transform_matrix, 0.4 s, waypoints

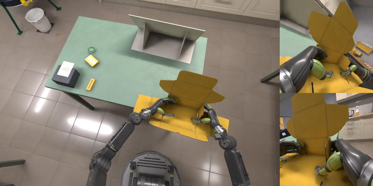R 514 -218 18, 36 74 -56, 93 -22 31, 77, tips 27 0 122, 20 93 125, 4 91 125, -12 92 122, -27 92 108. L 510 -78 52, -11 -96 -27, -98 15 -14, 56, tips 15 -12 124, 21 -82 125, 4 -82 125, -12 -81 122, -28 -84 109. Base. Camera 289 55 909, 33 7 -94, 9 -99 -4
right matrix: -0.103 0.926 0.363 0.514 0.634 -0.220 0.741 -0.218 0.767 0.306 -0.564 0.018; gripper: 0.077; thumb: 0.027 0.000 0.122; index: 0.020 0.093 0.125; middle: 0.004 0.091 0.125; ring: -0.012 0.092 0.122; little: -0.027 0.092 0.108
left matrix: -0.171 -0.979 -0.112 0.510 -0.250 0.154 -0.956 -0.078 0.953 -0.136 -0.271 0.052; gripper: 0.056; thumb: 0.015 -0.012 0.124; index: 0.021 -0.082 0.125; middle: 0.004 -0.082 0.125; ring: -0.012 -0.081 0.122; little: -0.028 -0.084 0.109
base: 0.000 0.000 0.000

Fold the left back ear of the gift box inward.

right matrix: -0.114 0.928 0.355 0.511 0.651 -0.200 0.732 -0.214 0.750 0.314 -0.582 0.009; gripper: 0.085; thumb: 0.009 -0.009 0.120; index: 0.021 0.089 0.126; little: -0.027 0.093 0.108
left matrix: -0.215 -0.967 -0.135 0.505 -0.249 0.188 -0.950 -0.056 0.944 -0.170 -0.281 0.050; thumb: 0.015 -0.011 0.124; index: 0.022 -0.082 0.126; middle: 0.004 -0.082 0.126; ring: -0.013 -0.085 0.122
